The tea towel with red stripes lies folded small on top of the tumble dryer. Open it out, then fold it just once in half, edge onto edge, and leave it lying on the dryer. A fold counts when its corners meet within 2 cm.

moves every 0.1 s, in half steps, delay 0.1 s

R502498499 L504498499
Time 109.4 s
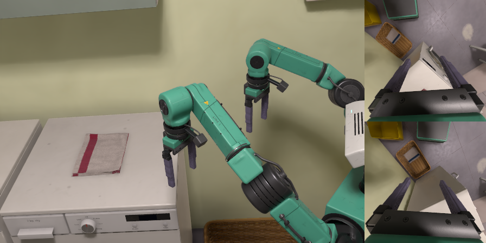C534 R539690517500600500436500423080e605660509 L479687456500600500436500423080e530662414

L501500502501510502500
R504500499 L496504508503526503500e487510498
L491508511504536505500
L488508515504538507500
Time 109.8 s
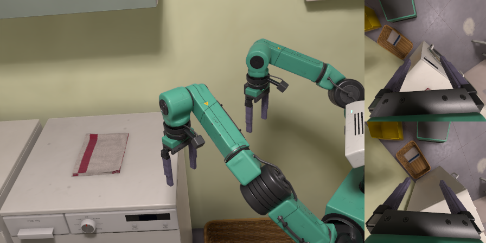C534 R539690517500600500436500423080e605661509 L478688458499600501427500432080e529662414

L488508515503536508500
L487510517503536509500
L486510520503538509500
L484510520506538511500
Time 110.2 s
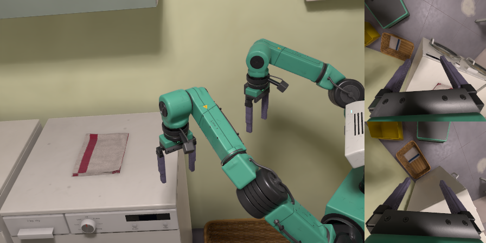C534 R539690517500600500436500423080e605661509 L475690461494600505411497454080e527664413

L484512522504536511500
L482514523504536511500
L481514523502536512500e495506504
L481514525503536514500e494504502
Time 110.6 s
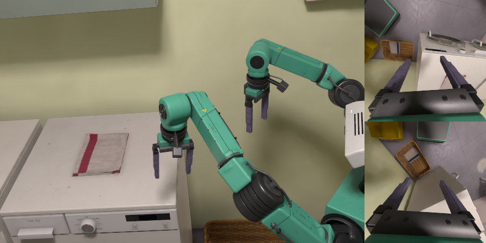C534 R539690517500600500436500423080e605661509 L470693466488599510402491480080e524666412

L479514526503536514500e494506500
L479514526503536516500e490510501
L477514527501536516500e491512503
L477514527501536516500e489510506
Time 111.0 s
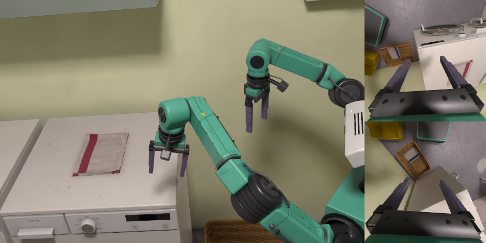C534 R539690517500600500436500423080e605660509 L466697472481597515402480507080e523667412

L478516529501534516500
L476516529499534517500
L476514529500534519500
L476516529498534520500
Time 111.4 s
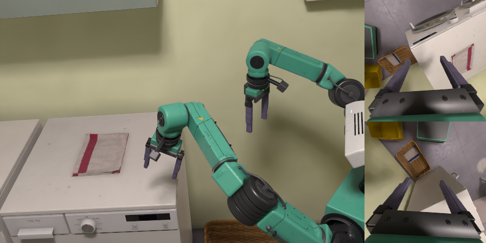C534 R539690517500600500436500423080e605660509 L460700478475595521410469532080e521670412

L476516529498532520500
L477516531498532520500
L477516531499532522500
L474516530497532522500
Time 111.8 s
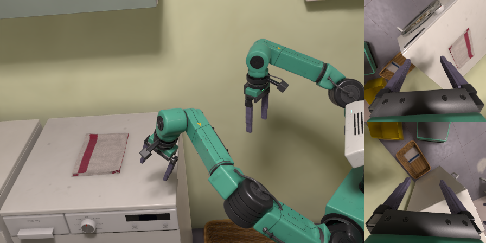C534 R539690517500600500436500423080e605660509 L454704485467591526426458553080e519672413

L474514530495532523500e495510510
L476514529495532523500e495508510
L478514529495530523500
L476514529496530525500
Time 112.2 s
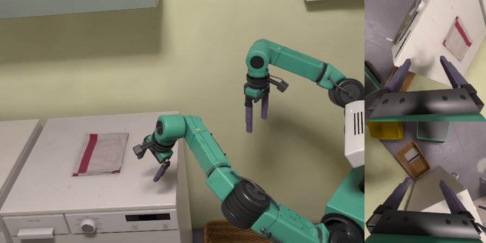C534 R539690517500600500436500423080e605660509 L449708491460586532448450570080e518675415

L476514529496530525500
L478516529494528525500
L478512529492528526500
L478512529492528526500
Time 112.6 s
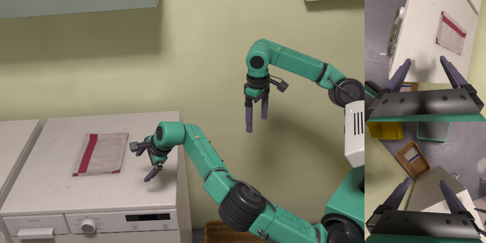C534 R539690517500600500436500423080e605660509 L443711498452580537474447581080e516678416

L477512527493526528500
L479512524493526528500
L481510523493526528500
L481510523491524529500e498510511
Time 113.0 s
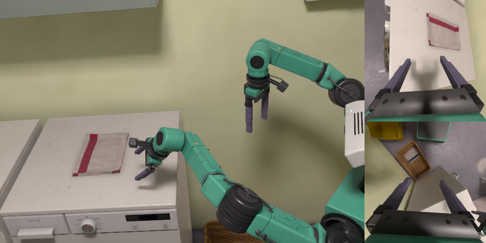C534 R539690517500600500436500423080e605660509 L438714503445572543501450586080e514681417

L482510523489524529500
L482508523489524529500e492520509
L484508520489522529500e489526506
L483508518489520529500
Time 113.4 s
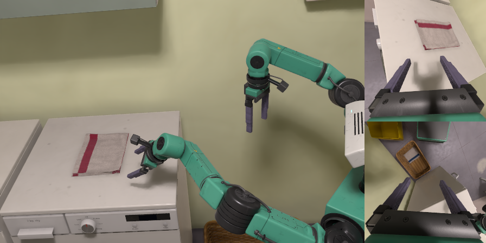C534 R539690517500600500436500423080e605660509 L433717509439564547527460588080e513684419

L485506518489520531500
L487506517488520532500e490526501
L488504515488520532500
L488504515488518532500
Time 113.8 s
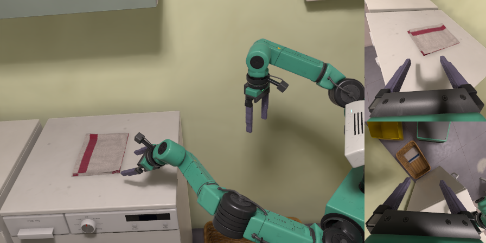C534 R539690517500600500436500423080e605660509 L430719512433554551547477585080e511688419

L492504513486516532500e492528503
L493500511486516532500
L494500506489512525500
L499498503
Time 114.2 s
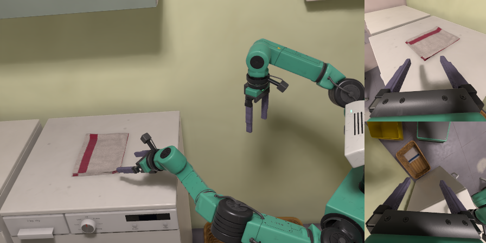C534 R539690517500600500436500423080e605660509 L427720515429544555560498580080e510693419

hold
hold
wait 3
L503496497
hold
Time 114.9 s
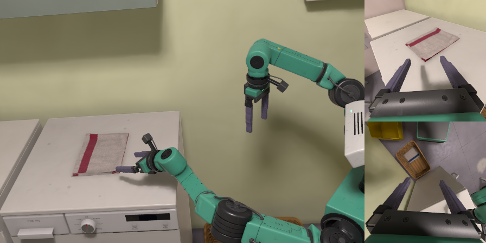C534 R539690517500600500436500423080e605660509 L427720516428542555561500579080e510694419

hold
L500500500500500500460
L483514512503502503460
L466528524504502505460
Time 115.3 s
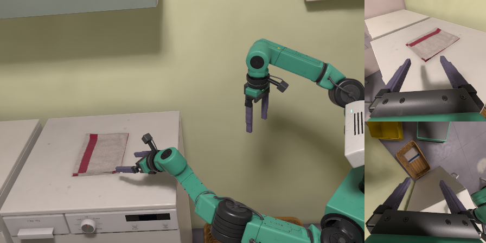C534 R539690517500600500436500423080e605660509 L427719515428542555561500579071e510694419

L461534528504500507467
L465528527504500507500
L473520520504500505500
R504498499 L482514515504500505500
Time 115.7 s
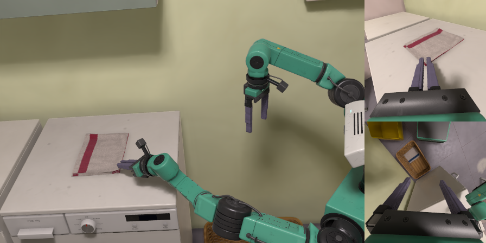C534 R539690517500600500436500423080e605660509 L419726521427538557562500579006e511702430

L492506507
hold
hold
L505498496500500500500
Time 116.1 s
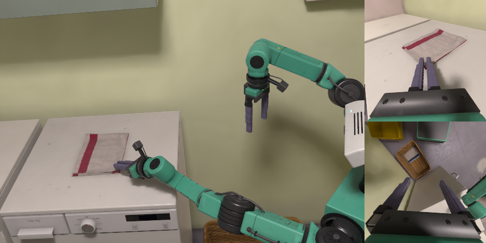C534 R539690517500600500436500423080e605660509 L416728523426536558562500579006e514707437

hold
hold
hold
hold
L503500497
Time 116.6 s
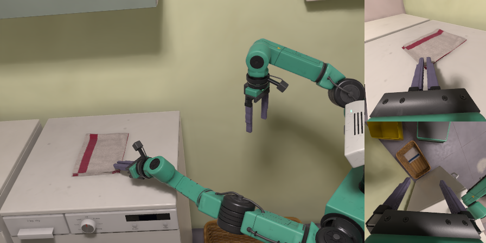C534 R539690517500600500436500423080e605660509 L416728523427536558562500579006e514707437

L503504497
L505508496
L505510496
L505510496
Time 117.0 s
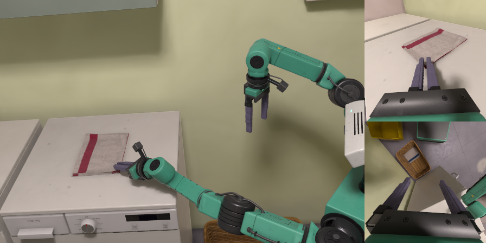C534 R539690517500600500436500423080e605660509 L416730523427536558562500579006e514707437

L506510498
L505510496
L505508496
L505508496
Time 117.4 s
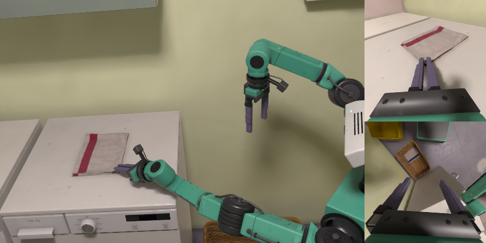C534 R539690517500600500436500423080e605660509 L416732523426536558562500579006e514709437

L506508498
L505510496
L505510496
L503508497
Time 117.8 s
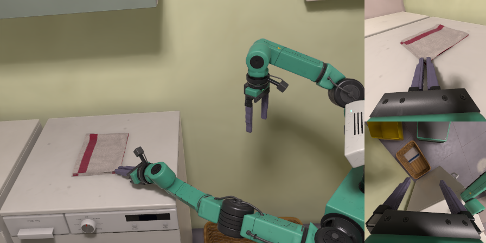C534 R539690517500600500436500423080e605660509 L416735523427536558562500579006e514710437

L506508498
L506510498500500500497
L505514496
L504500499
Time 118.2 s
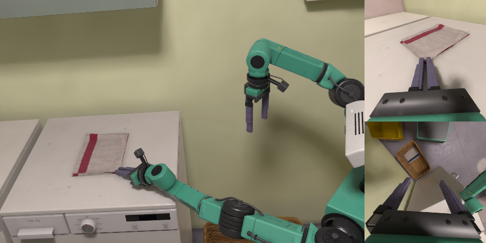C534 R540690517500600500436500423080e605660509 L416735523426535558562500579006e514712437

hold
L504500499
L505500496
L505500496500500500507
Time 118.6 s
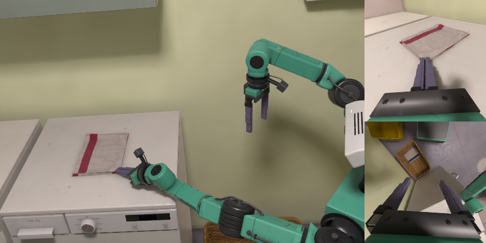C534 R539690517500600500436500423080e605660509 L416735523426535558562500579001e514711437

hold
hold
L505502496497498499500
L506502492
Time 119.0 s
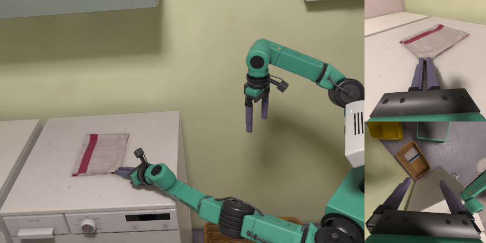C534 R539690517500600500436500423080e605660509 L416735523426535558562500579006e514711437

L509504482497502499500
L512504468497504497500
L520502453496508495500
L524502441496510495500
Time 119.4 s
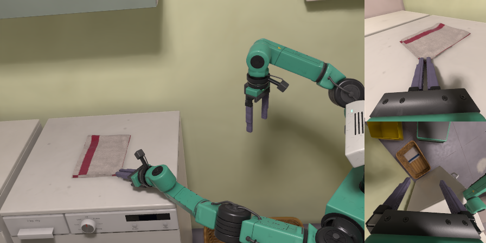C534 R539690517500600500436500423080e605660509 L417735519428537558563501578006e511709431

L525502437496510493500
L525502437496510493500
L528502438494512494500
L528502438494512494500
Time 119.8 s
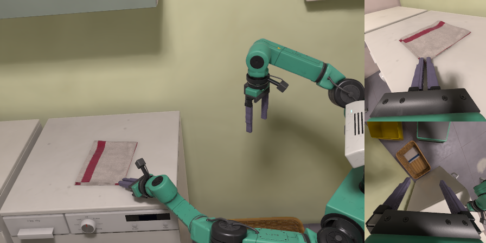C534 R539690517500600500436500423080e605660509 L422735506433541562568500573006e507703412

L524502439496510493500
L522502442496510495500e505496441
L520502453496508495500e507502451
L516498465496506495500e506496468
